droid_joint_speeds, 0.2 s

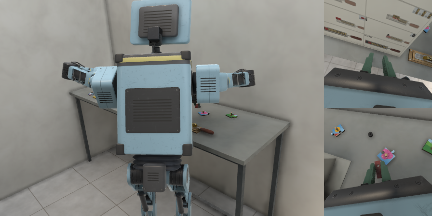R joints 102 47 -99 132 -144 89 100, 466 -196 97, 60 -12 -79, -18 -98 1, 16. L joints 133 62 -124 139 -128 47 58, 435 186 148, 50 -35 -79, -56 -83 1, 27. Torso joints 443. Base. Camera -1142 -196 701, 92 14 -36, 12 -99 -6

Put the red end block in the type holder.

[-0.01, 0.04, -0.07, 0.27, -0.14, -0.26, -0.38, 0.92, 0.00, 0.00, 0.00, 0.00, 0.00, 0.00, 0.00, 0.75, 0.000, 0.000, 0.000, 0.00]
